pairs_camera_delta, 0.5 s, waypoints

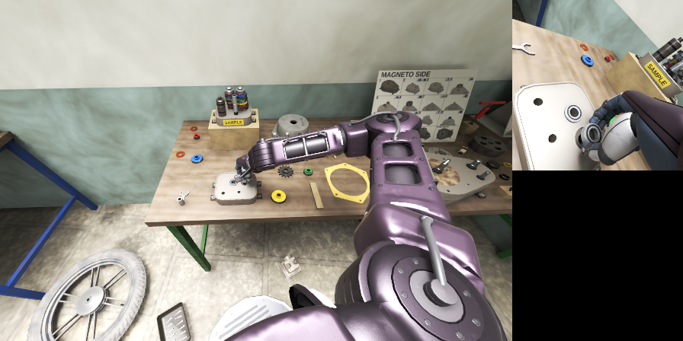R -40 24 634, 0 66 75, -53 -64 56, 25, tips 13 20 104, 20 57 105, 6 58 105, -8 34 48, -18 34 44. Base. Head -29 49. Camera 555, 0 -66 -75

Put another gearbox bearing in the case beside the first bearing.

position x=-2 y=+7 z=+8 rotation rx=+0.8 ry=+0.1 rz=-1.5 grip=-15 thumb thumb_x=+2 thumb_y=+15 thumb_z=-4 index index_x=-1 index_y=-7 index_z=-2 middle middle_x=+0 middle_y=-6 middle_z=-2 ring ring_x=+0 ring_y=+0 ring_z=+0 little little_x=+0 little_y=+1 little_z=-1 | base forward=+0 left=+0 turn_left=+0.0
